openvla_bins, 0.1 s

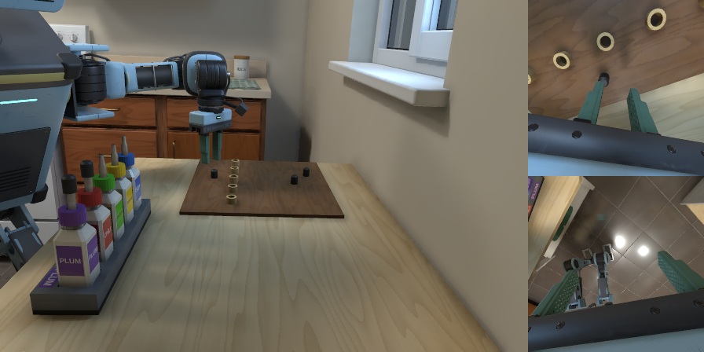R -544 -61 459, -4 95 32, -60 23 -76, 110. L -137 -49 1066, -4 95 31, -54 24 -80, 34. Base. Camera 1153, 4 -95 -32

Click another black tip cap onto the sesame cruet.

128 128 128 128 128 128 255 129 130 133 129 127 127 78 128 128 128
